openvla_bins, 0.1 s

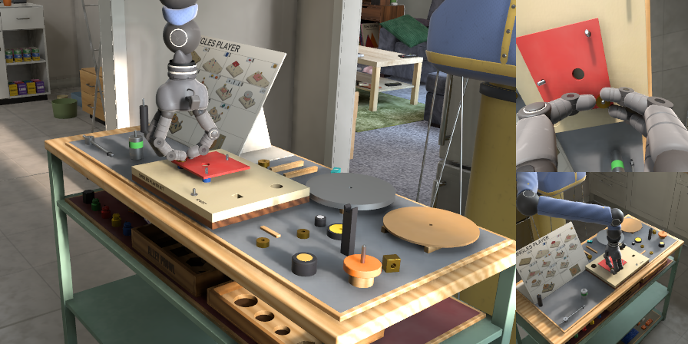R -165 -31 1359, -4 94 34, -92 10 -37, 13, tips 0 -21 159, 15 6 158, -15 22 161. Base. Camera 500, 3 -94 -33

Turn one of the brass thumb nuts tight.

128 128 128 128 128 128 45 128 129 128 128 131 128 128 126 127 128 128 128
